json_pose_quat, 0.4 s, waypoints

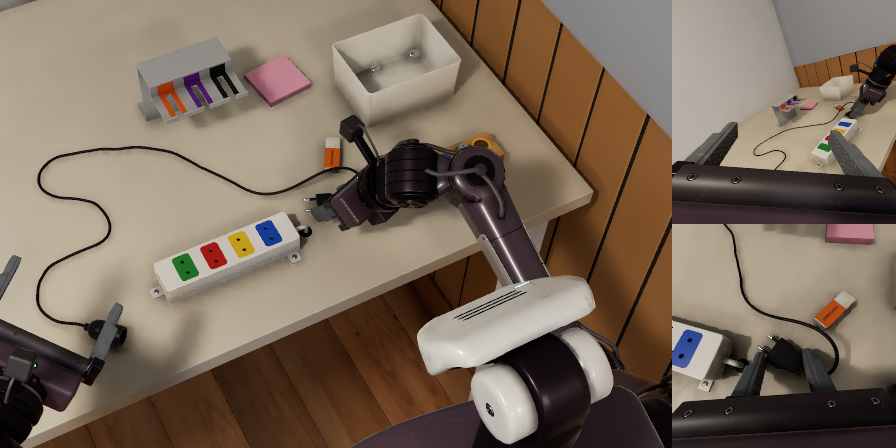R 652 -32 18, 52 33 -78, 53 -85 0, 44. L 456 335 222, 87 -48 -7, -46 -78 -42, 110. Camera -238 243 1203, 57 -18 -80, -28 -96 2
{"right": {"position": [0.652, -0.032, 0.018], "rotation": [0.093, -0.908, -0.262, -0.315], "gripper": 0.044}, "left": {"position": [0.456, 0.335, 0.222], "rotation": [0.023, 0.652, -0.331, 0.681], "gripper": 0.110}}

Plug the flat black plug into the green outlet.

{"right": {"position": [0.651, -0.033, 0.017], "rotation": [0.091, -0.909, -0.258, -0.314], "gripper": 0.034}, "left": {"rotation": [0.022, 0.652, -0.331, 0.681]}}
